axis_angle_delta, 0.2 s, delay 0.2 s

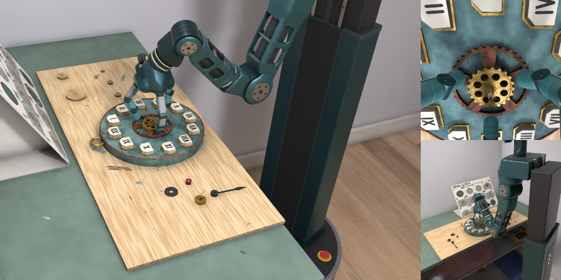R 425 -141 62, 0 0 -100, -64 77 0, 64, tips 0 -41 152, 35 20 153, -35 20 152. Base. Camera 1219 749 889, -61 -53 -60, -70 71 9

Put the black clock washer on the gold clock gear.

position: 0.1 0.0 3.2; gripper: 6.5; thumb: 0.0 0.0 0.0; index: 0.1 0.0 0.0; middle: -0.1 0.0 0.0
base: 0.0 0.0 0.0
